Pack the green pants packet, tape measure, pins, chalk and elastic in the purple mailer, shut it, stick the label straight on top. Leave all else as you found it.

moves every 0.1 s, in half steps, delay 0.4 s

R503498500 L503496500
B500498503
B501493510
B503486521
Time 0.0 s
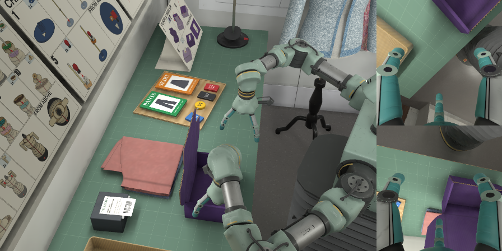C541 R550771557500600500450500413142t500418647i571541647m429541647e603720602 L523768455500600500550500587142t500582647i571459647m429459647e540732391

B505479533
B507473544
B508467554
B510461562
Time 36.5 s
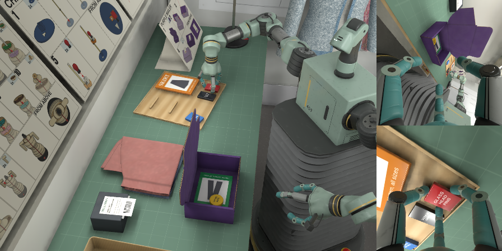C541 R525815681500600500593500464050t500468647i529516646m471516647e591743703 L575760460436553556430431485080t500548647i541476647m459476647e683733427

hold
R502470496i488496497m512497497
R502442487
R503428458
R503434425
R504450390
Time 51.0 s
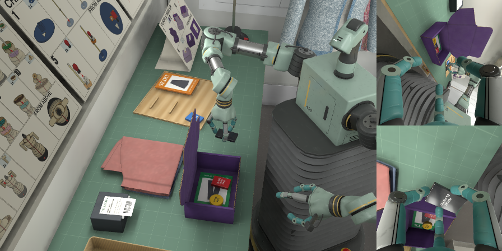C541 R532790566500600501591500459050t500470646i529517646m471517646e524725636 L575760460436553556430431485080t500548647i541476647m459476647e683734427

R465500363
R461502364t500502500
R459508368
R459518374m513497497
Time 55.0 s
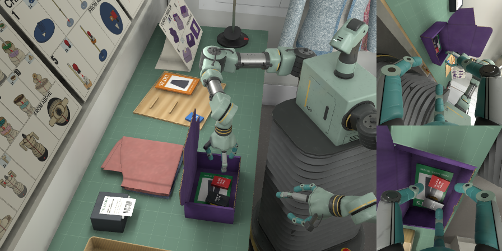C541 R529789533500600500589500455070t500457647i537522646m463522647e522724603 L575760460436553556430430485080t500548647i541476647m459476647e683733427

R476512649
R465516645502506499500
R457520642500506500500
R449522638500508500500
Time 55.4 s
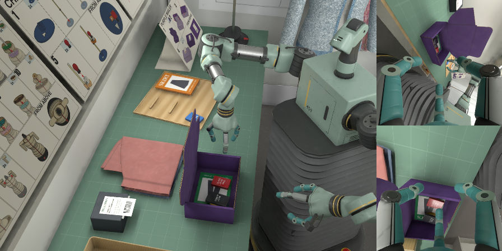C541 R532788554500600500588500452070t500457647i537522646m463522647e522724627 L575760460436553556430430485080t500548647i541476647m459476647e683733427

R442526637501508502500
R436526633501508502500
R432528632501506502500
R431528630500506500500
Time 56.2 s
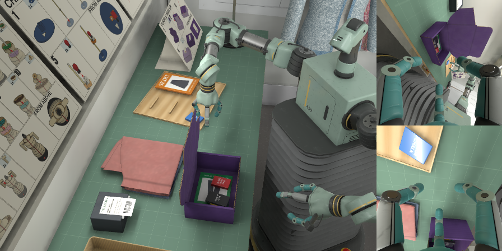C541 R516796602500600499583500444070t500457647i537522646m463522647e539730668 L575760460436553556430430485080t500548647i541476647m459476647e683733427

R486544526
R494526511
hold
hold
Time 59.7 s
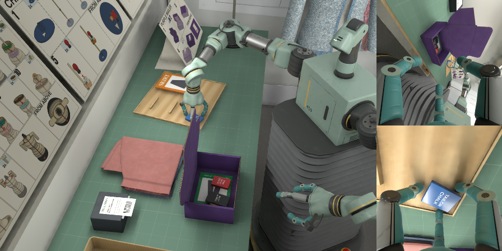C541 R503815625500600500581500441073t500456647i539522646m461523647e546738677 L575760460436553556430431485080t500548647i541476647m459476647e683734427

Rt500505498i493496498m507496498
Rt500509497i488494496m511494496
Ri487493496m512493496
Rm512494497
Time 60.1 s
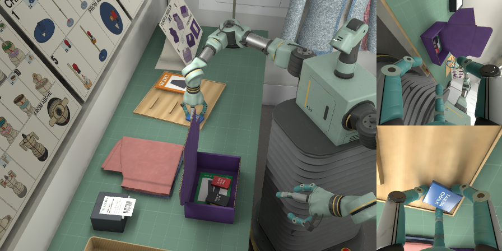C541 R503815625500600500581500441057t500466647i532518647m467519647e546738677 L575760460436553556430430485080t500548647i541476647m459476647e683734427

Ri488495497
Rm511496497
Ri488496497
hold
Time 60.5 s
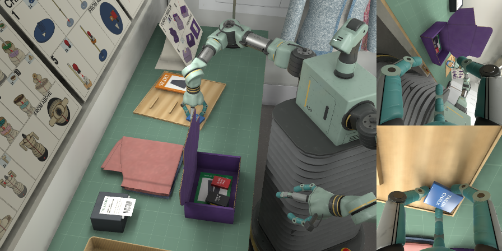C541 R503816625500600500581500441053t500469646i531517646m468518646e546738677 L575760460436553556430431485080t500548647i541476647m459476647e683734427

hold
R503472497
R508446491
R519426467i487496497m513496497
R532426443
R547438414
R558450396
R564458382
R566462378
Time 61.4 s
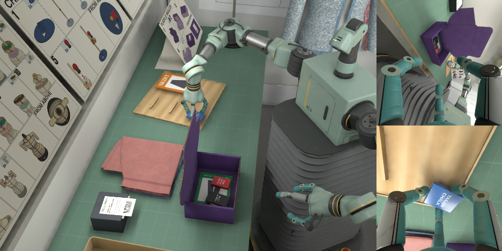C541 R504810623500600500581500441053t500469646i531517646m468518646e547736678 L575760460436553556430431485080t500548647i541476647m459476647e683734427

R565462377e440476414
R562462376t500505499i486497497
R558462375
R554464373
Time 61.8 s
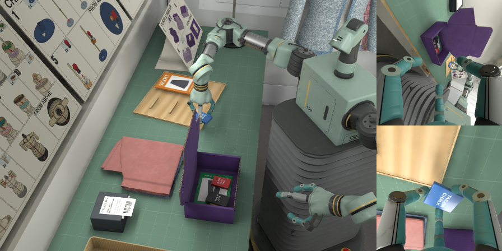C541 R512801608500600500581500441053t500469646i531517646m468518646e541732671 L575760460436553556430431485080t500548647i541476647m459476647e683734427

R544468368t500504498m513497497
R537472366
R526476363
R517480362
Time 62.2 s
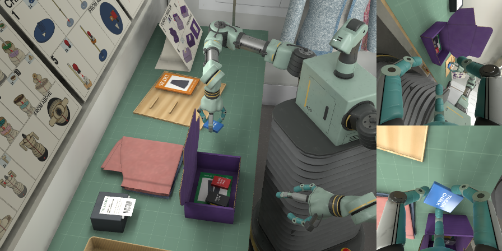C541 R522795588500600500581500441053t500469646i531518646m468518646e532729657 L575760460436553556430431485080t500548647i541476647m459476647e683734427

R505488360t500503499m513497497
R495494361
R483504363
R479518370
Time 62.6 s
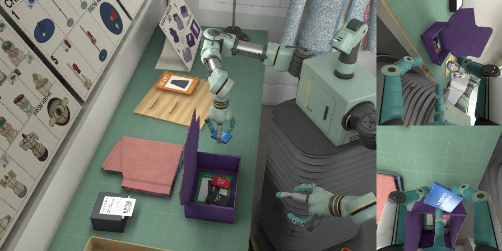C541 R529790566500600500581500441053t500470646i531518646m468519646e524726636 L575760460436553556430431485080t500548647i541476647m459476647e683734427

R480550395
R486580427
R491594463m514498497
R497586487t500502500
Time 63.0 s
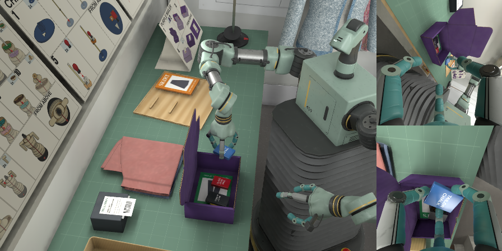C541 R529789546500600501581500441053t500469645i531518646m468519646e521726612 L575760459436553556430431485080t500548647i541476647m459476647e683734427

R499566498i487497496
R501550502
R501530502
hold
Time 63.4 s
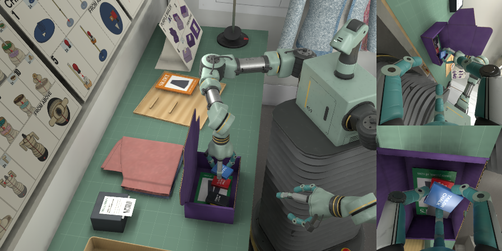C541 R526798528500600501581500441053t500469645i531518646m468519646e522733598 L575760459436553556430431485080t500548647i541476647m459476647e683734427

hold
hold
hold
hold
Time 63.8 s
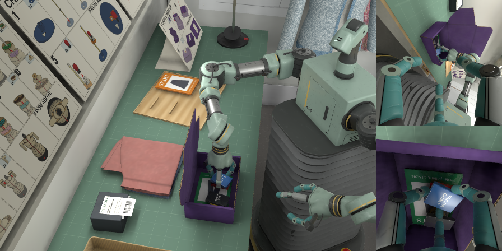C541 R526810527500600500581500441053t500469646i531518646m468519646e522740597 L575760460436553556430430485080t500548647i541476647m459476647e683734427

hold
R501496504
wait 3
R501496502
hold
hold
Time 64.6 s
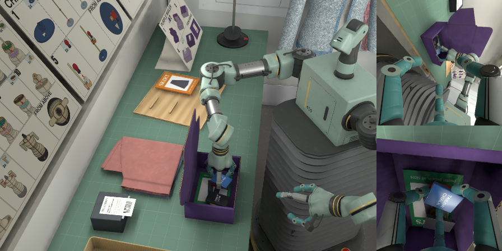C541 R526810527500600500581500441053t500469646i531518646m468519646e522740597 L575760459436553556430431485080t500548647i541476647m459476647e683734427

R501498502t500501500i493499499m507498499
R500500503t500501500i499500500m501500500
R500498503t500498500i501501500m499501500
R501490504t500497500i502501500m498502500
R503464503t500495500i503502500m497502500
R503434503t500489500i507504500m493504500
R507402505t500487500i509505500m491505500
R514384509494500500500t500489500i506503500m494503500
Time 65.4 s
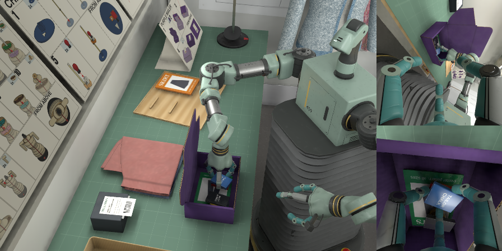C541 R526810527500600500581500441055t500469646i532519647m467519647e522740597 L575760460436553556430431485080t500548647i541476647m459476647e683734427

R530380522479496500500
R545386533465492499500
R553404539456490499500
R549422534459490499500
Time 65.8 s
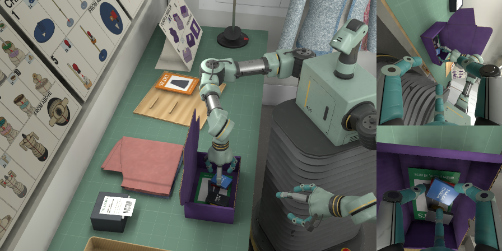C541 R526802528500600500581500441072t500458646i538522647m461523647e522735598 L575760460436553556430431485080t500548647i541476647m459476647e683734427

R534452523
R519474513486496499500
hold
hold
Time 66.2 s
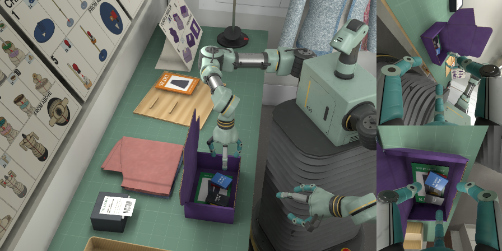C541 R531786530500599488582493443080t500452646i541524647m458525647e521728610 L575760459436553556430430485080t500548647i541476647m459476647e683734427

hold
hold
B500502498
B502510490
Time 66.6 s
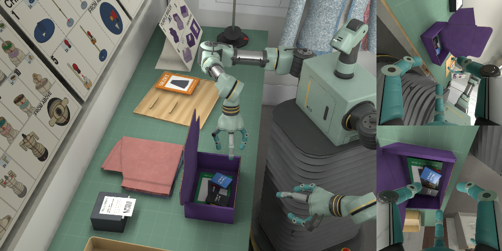C541 R536778533501596473584484448080t500452646i541524647m458525647e521729618 L575760459436553556430430485080t500548647i541476647m459476647e683734427

B504521478
B506532465
B508542454
B510551445
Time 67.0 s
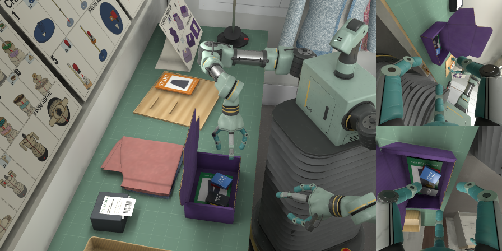C541 R536778534501596473584484448080t500452646i541524647m458525647e521729618 L575760460436553556430431485080t500548647i541476647m459476647e683734427

B512557437
B513562432
B514565429
B514565428
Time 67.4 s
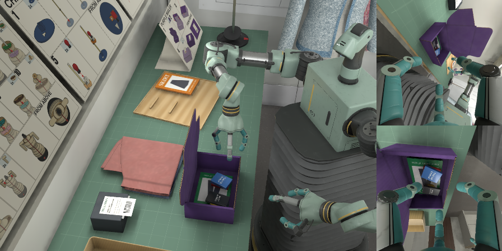C541 R535778532500596473580484443080t500452646i541524647m458525647e528729616 L569760456440553560429430490080t500548647i541476647m459476647e672734412

B514564430
B513561434
B511555440
B510547447
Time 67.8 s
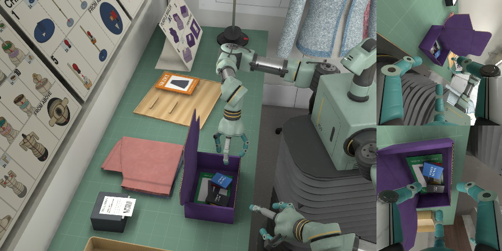C541 R534778526494596473567484427080t500452646i541524647m458525647e542729612 L551760445453553571428431505080t500548647i541476647m459476647e646734384

B508539457
B505529468
R503498503 B503518481
hold
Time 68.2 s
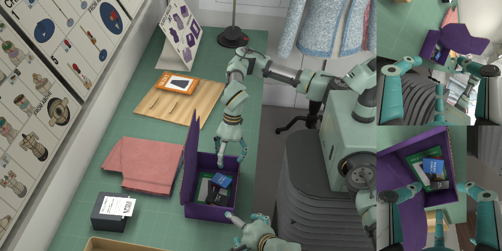C541 R531778522489596475552484416080t500452646i541524647m458525647e556729605 L533761438468553578430431518080t500548647i541476647m459476647e615734361

hold
hold
hold
hold
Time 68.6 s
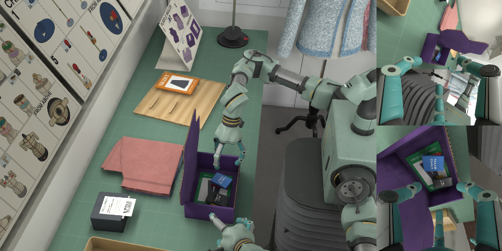C541 R529778520487596476544484411080t500452646i541524647m458525647e562729600 L523761437475553581432431525080t500548647i541476647m459476647e597734352

hold
hold
hold
hold
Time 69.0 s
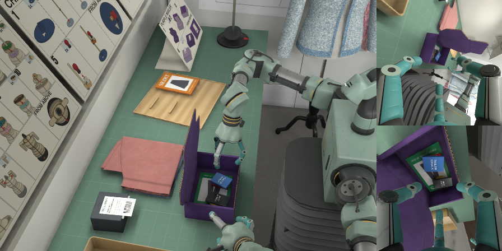C541 R529778521487596476544484412080t500452646i541524647m458525647e562729600 L523760438475553581433430525080t500548647i541476647m459476647e597734352

hold
hold
R499476523490498506500 L486492515502494487500
R496452544481494512500 L470484532506490473500
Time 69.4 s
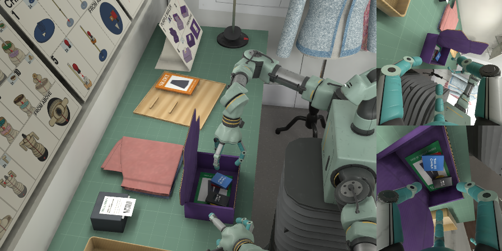C541 R529778520487596476544484411080t500452646i541524647m458525647e562729600 L523760437475553581432431525080t500548647i541476647m459476647e597734352

R491426572469492519500 L450476552508484458500
R490414586463490525500 L439472564510480448500
R487406594461490526500 L433472569511478443500
R485406598463490525500 L430470569512476441500
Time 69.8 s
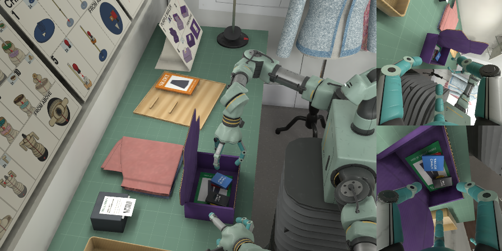C541 R529778520487596476544484412080t500452646i541524647m458525647e562729600 L523760437475553581432431524080t500548647i541476647m459476647e596734352

R481410602464490523500 L430470569512476441500
R475420607463490525500 L428470569512476441500
R470432614460490524500 L430472572511476440500
R464448620460490524500 L431474574511476440500
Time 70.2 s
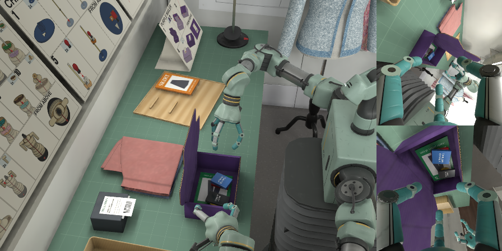C541 R527765532477588457551473418080t500452646i541524647m458525647e575731615 L513757446482554582414450513080t500548647i541476647m459476647e580741357

R457468623459490526500 L438478575511476440500
R449488617461490526500 L444484576512476441500
R438508584466490525500 L452494579511476443500
R432520541472492519500 L462502581512478444500
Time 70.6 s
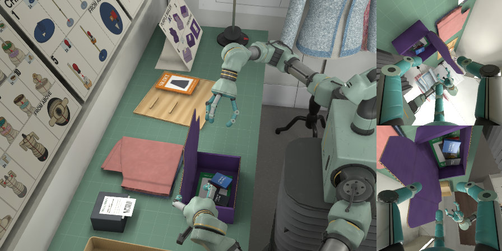C541 R522751548470573439559464428080t500452646i541524647m458525647e590735626 L501752457489553584402482499080t500548647i541476647m459476647e561744367

R437526494482494513500 L473508575510480451500
R450524467 L482510561510484460500
R468514464 L490508540506488473500
R486506475 L499504523
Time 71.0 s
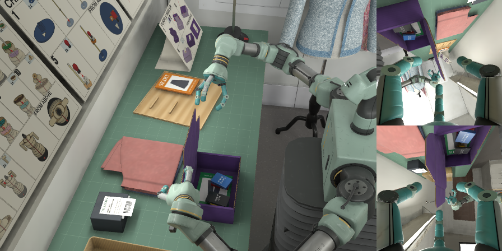C541 R515747565466556424567458439080t500452646i541524647m458525647e597743630 L492750468495550586402512487080t500548647i541476647m459476647e548745379

hold
R500498497
L503498500500500500500
hold
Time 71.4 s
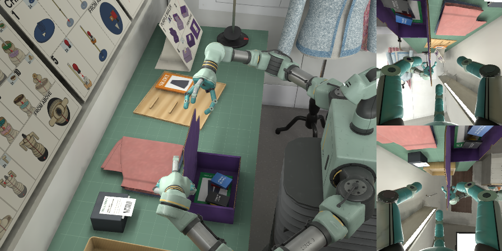C541 R504751564465545418572457446080t500452646i541524647m458525647e590748626 L487751480499546589411540478080t500548647i541476647m459476647e541747387

hold
hold
hold
hold
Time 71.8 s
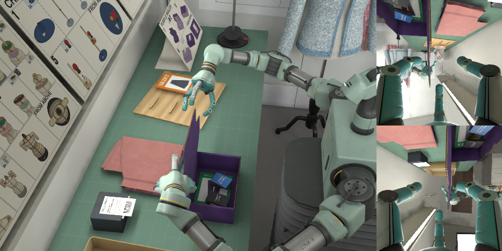C541 R504752563465545418572457446080t500452646i541524647m458525647e589748625 L487752482499546589412542477080t500548647i541476647m459476647e541747388

R503496497 L503496497
hold
hold
L502498499
R504498499
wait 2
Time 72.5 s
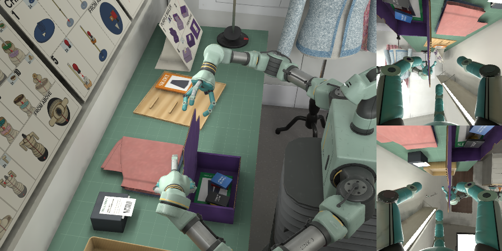C541 R503752563465545418572457445080t500452646i541524647m458525647e589748625 L487752481499546589412542477080t500548647i541476647m459476647e541747388

R497498466 L512496532
R490498434501498504500 L520496565500502503500e481500530
R486498408504496507500 L527496591501504507500e472500544
R485496410506492516500 L525494592502506514500
R489494430514484531500 L521494572501514531500
R493492453520476544500 L515492548501522547500
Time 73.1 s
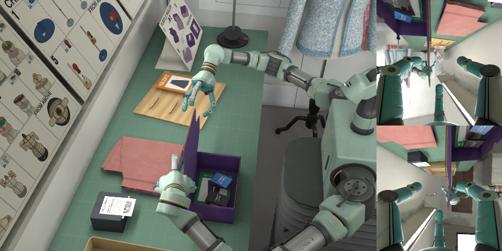C541 R503752561465545418572457445080t500452646i541524647m458525647e589748625 L488752483499546589412542477080t500548647i541476647m459476647e541747388

R500490473525470555500 L512490526499530559500
R507490483525468558500 L512490514500532564500
R515490487526466560500 L517488507500534567500
R522492489526466560500m501500500 L523490501500534567500
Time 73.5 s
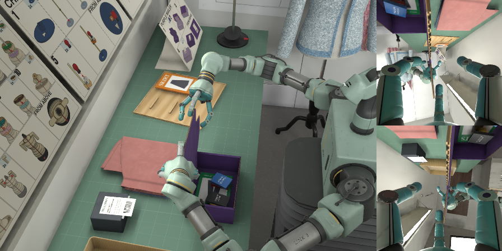C541 R501752547465545418579468448080t500452646i541524647m458524647e583749621 L491751497499545589407533482080t500548647i541476647m459476647e537747394

R525496489526466560500i501500500 L526494499500534567500
R528502489526468560500 L528500499500532567500
R526510488527468561500i502497500 L528510499500532567500i501504500
R526520488527468558500m503503500 L530520500500532564500
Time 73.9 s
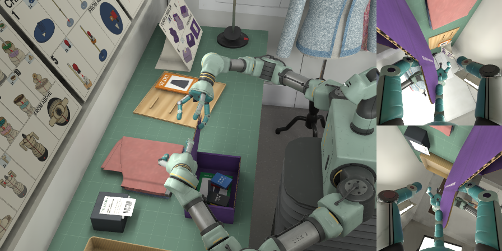C541 R502750544465545418592502462080t500452646i541525647m457523647e582749620 L493750500499545589400499499080t500548647i541475647m459476647e536748396

R523532487525470553500i502496500m504503500 L527532500499530557500i503505500m501498500
R520542490521476545500 L523540501500526548500i503505500
R515554492515484532500i502497500m505504499 L517552501499518535500i504504500
R507564496 L511562501i504504500m502497500
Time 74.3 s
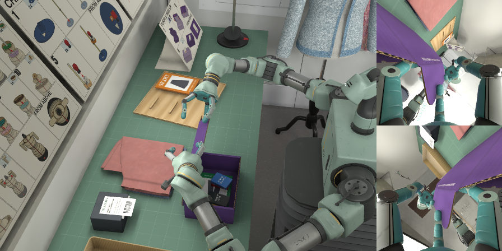C541 R505750543465545418592533479081t500452646i540526646m456522647e584750621 L497750500498545589407467515080t500548647i539473646m458477647e537749394

R500568500501498502500i502498500 L503568500500502503500
R497560503498504494500m505505500 L497560500499496493500i504502500m503497500
R500514503499500498500i502499500m505505500 L497512500500498497500m503497500
R504462502502498506500i502500500 L502460499500502506500
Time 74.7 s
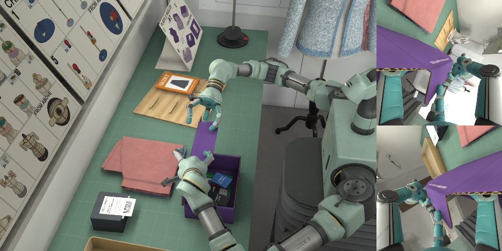C541 R509757541465545418580559498080t500452646i541523646m457522646e586754622 L501757500499545589425441529080t500548647i540476646m457477647e539752393

R503430503498504494500 L502428499500496494500i503500501
R501428507490514474500i499502500m503501500 L499426493500486473500i501500500
R500444524483522459500m503500501 L491440478500478457500i499499500m500501500
R500456545481522458500m502499501 L484456458500478455500i498498500m499502500
